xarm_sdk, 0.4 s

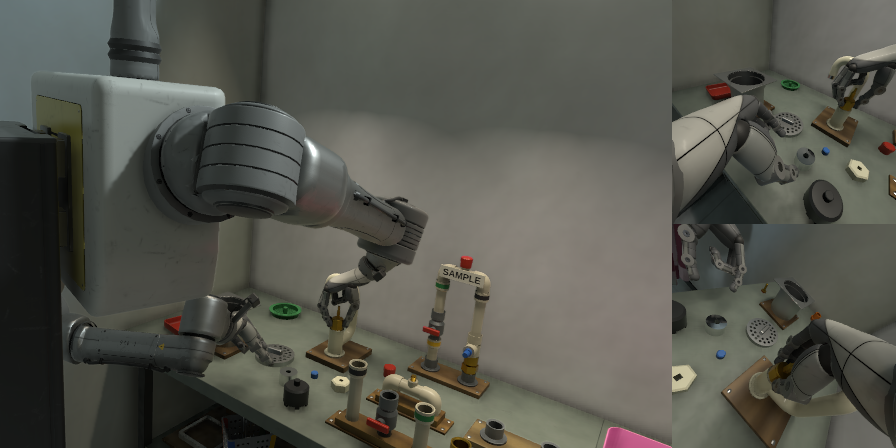R 611 155 105, 0 0 -100, -54 84 0, 22, tips 15 30 134, 27 67 135, 8 69 135, -11 46 60. L 387 137 90, 63 -23 -74, -34 -94 0, 33, tips 13 -17 134, 16 -84 135, 6 -47 80, -11 -44 71. Base. Camera -202 -706 633, 65 72 -23, 75 -65 9
right.set_servo_cartesian([611.4, 155.5, 105.4, 180.0, 0.0, -147.4])
right.set_gripper_position(177)
right.move_thumb(15.3, 30.3, 133.6)
right.move_index(27.2, 66.7, 135.4)
right.move_middle(8.2, 69.3, 134.8)
right.move_ring(-10.9, 46.4, 60.1)
left.set_servo_cartesian([387.5, 137.5, 90.2, 179.8, -42.4, -19.6])
left.set_gripper_position(269)
left.move_thumb(13.0, -16.8, 133.9)
left.move_index(16.2, -84.3, 135.5)
left.move_middle(6.4, -47.2, 79.9)
left.move_ring(-10.6, -43.5, 71.0)
base.move(0.0, 0.0, 0.0)

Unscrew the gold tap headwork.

right.set_servo_cartesian([612.5, 155.5, 107.8, 180.6, 1.8, -148.4])
right.set_gripper_position(197)
right.move_thumb(15.3, 29.4, 133.6)
right.move_index(28.0, 68.3, 135.7)
right.move_middle(9.3, 70.9, 134.7)
right.move_ring(-10.9, 45.9, 60.3)
left.set_servo_cartesian([388.0, 137.6, 89.9, 179.8, -42.3, -19.6])
left.set_gripper_position(267)
left.move_thumb(13.3, -16.1, 133.9)
left.move_middle(6.2, -46.8, 79.3)
left.move_ring(-10.6, -43.4, 70.4)
base.move(0.0, 0.1, 0.0)
